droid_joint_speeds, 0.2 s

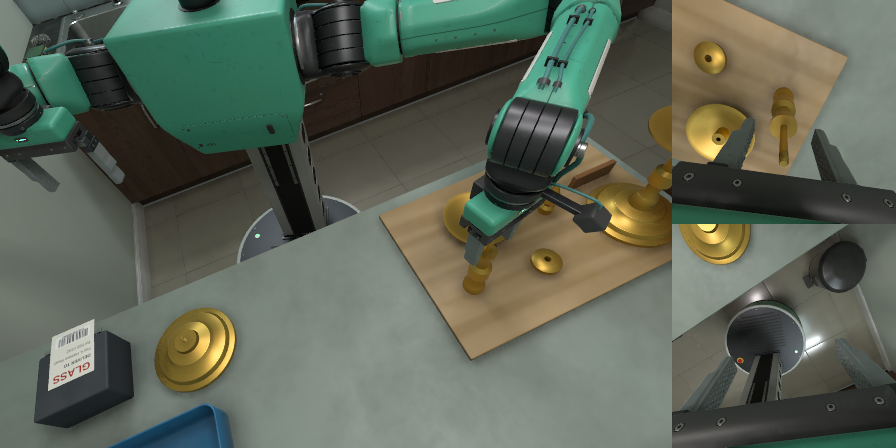R joints 113 54 -78 135 -58 101 -94, 348 -201 267, 0 1 -100, 0 -100 -1, 110. L joints 127 77 -121 113 100 -92 67, 481 443 158, 0 -1 -100, 54 -84 1, 64. Torso joints 553. Camera 772 263 642, -59 -9 -80, 3 99 -13

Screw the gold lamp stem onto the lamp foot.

[0.00, 0.00, 0.00, 0.00, 0.00, 0.00, 0.00, 0.00, -0.13, 0.02, -0.04, 0.02, -0.10, 0.14, 0.00, 0.42, 0.000]
